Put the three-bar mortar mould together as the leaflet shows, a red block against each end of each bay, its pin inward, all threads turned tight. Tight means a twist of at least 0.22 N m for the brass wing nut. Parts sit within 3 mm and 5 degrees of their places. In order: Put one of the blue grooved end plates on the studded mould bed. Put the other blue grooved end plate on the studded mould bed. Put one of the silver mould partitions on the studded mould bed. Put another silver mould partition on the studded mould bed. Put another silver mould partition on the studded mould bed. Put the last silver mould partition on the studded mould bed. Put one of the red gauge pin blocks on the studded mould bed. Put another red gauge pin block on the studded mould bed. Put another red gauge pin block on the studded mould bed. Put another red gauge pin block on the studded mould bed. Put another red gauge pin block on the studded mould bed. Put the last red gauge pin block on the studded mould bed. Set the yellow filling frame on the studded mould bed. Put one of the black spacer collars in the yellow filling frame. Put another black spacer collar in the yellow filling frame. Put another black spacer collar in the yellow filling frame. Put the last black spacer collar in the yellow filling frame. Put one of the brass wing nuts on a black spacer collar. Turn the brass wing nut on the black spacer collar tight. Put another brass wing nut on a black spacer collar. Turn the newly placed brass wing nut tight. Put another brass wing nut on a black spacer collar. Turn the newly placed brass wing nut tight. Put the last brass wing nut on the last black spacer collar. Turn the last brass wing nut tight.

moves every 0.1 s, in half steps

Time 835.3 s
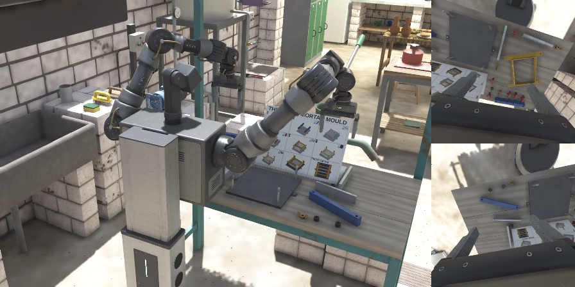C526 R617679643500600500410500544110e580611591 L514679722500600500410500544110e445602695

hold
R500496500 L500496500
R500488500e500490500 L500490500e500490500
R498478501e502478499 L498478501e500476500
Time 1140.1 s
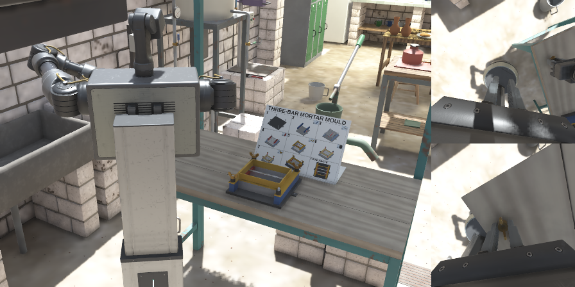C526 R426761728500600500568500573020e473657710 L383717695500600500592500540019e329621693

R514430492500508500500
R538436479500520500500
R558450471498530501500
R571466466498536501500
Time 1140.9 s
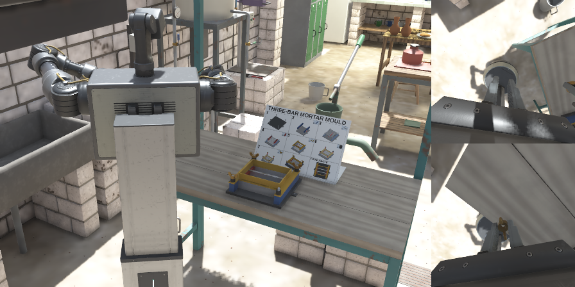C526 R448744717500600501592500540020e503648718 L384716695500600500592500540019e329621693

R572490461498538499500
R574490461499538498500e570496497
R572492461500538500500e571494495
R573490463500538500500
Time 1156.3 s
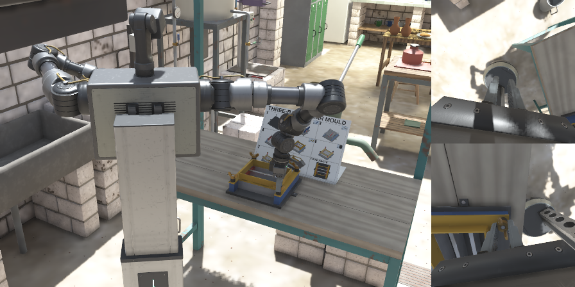C526 R568748655500600500464500407021e601635625 L384716695500600500592500540019e329621693

R500498500500594500500e500502494
R500500500500576500505
R500500500500566500500
R500500500500562500500
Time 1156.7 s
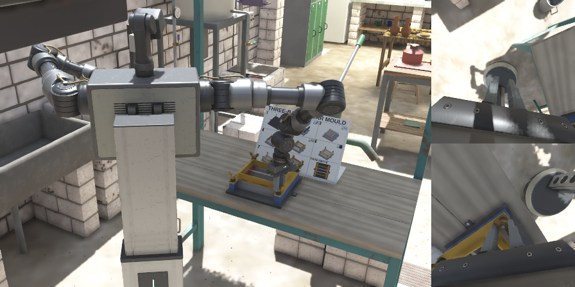C526 R568748655500600500419500442021e601635625 L384716695500600500592500540019e329621693

R500500500500550500500
R500500500500528500500
hold
R500500500500506500505
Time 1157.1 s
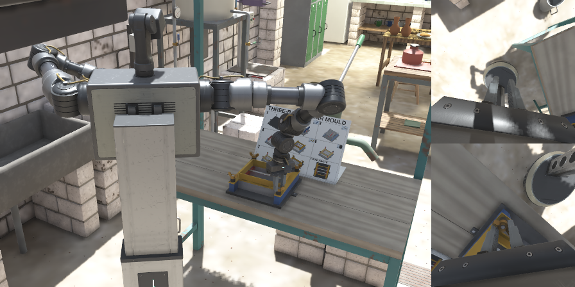C526 R568748655500600500409500460021e601635624 L384716695500600500592500540019e329621693

hold
hold
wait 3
R500500500500504500515
hold
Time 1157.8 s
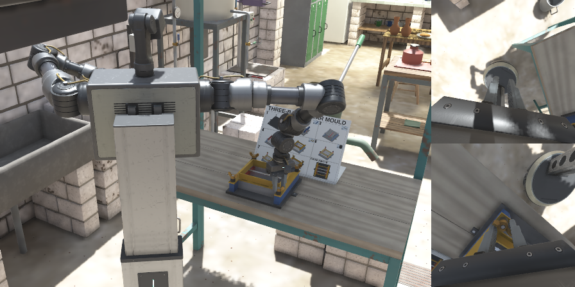C526 R568748655500600500408500461035e601635624 L384716695500600500592500540019e329621693

hold
hold
R500488500
R500468500
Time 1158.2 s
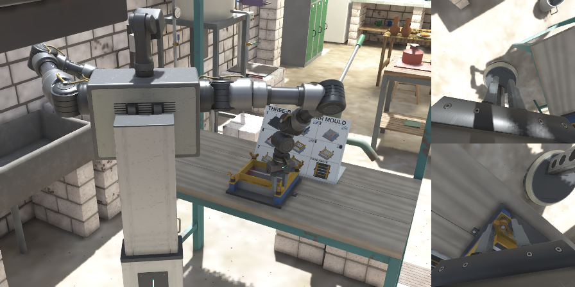C526 R568748655500600500408500462036e601634624 L384716695500600500592500540019e329621693

R499444498e500488456
R499426498e498488449
R498414501e495486454
R500414500e496486462
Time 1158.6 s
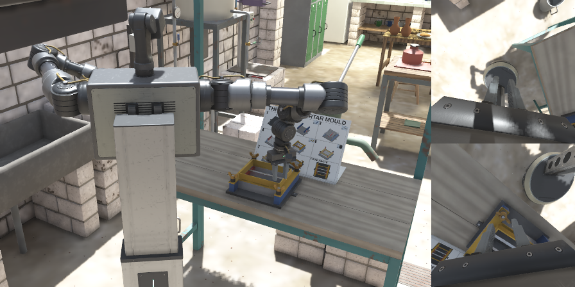C526 R568733655500600501408500462036e600632614 L384716695500600500592500540019e330621693

R502422499e496482470 Le502500499
R501440498e495476483
R499462498e498480492
R500482500
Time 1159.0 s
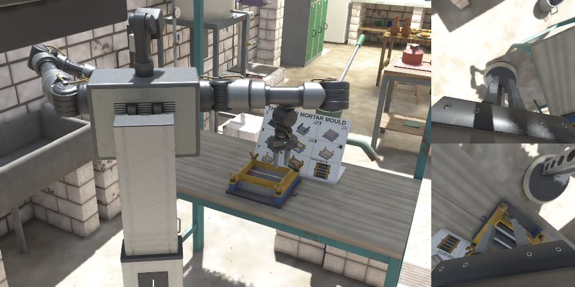C526 R568719655500600501408501462036e600627609 L384716695500600500592500540019e330621693

R500496500
hold
hold
hold
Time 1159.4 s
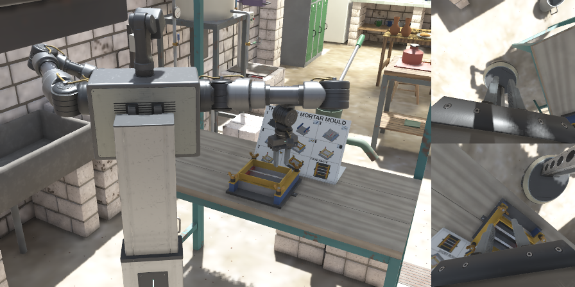C526 R568719655500600500408500462036e600627609 L384716695500600500592500540019e330621693

hold
hold
hold
hold
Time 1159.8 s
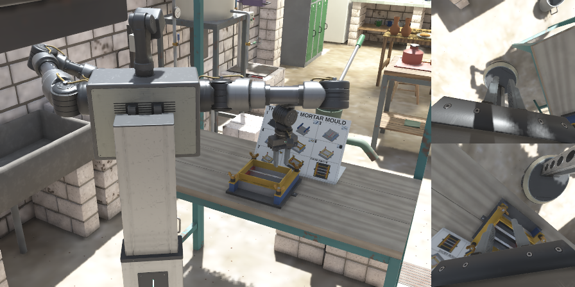C526 R568719655500600500408500462036e600627609 L384716695500600500592500540019e330621693

hold
hold
hold
hold
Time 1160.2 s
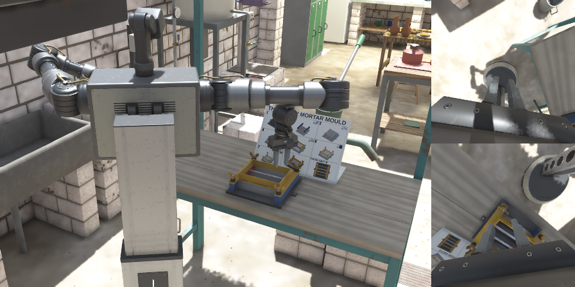C526 R568719655500600500408500462036e600627609 L384716695500600500592500540019e330621693

done
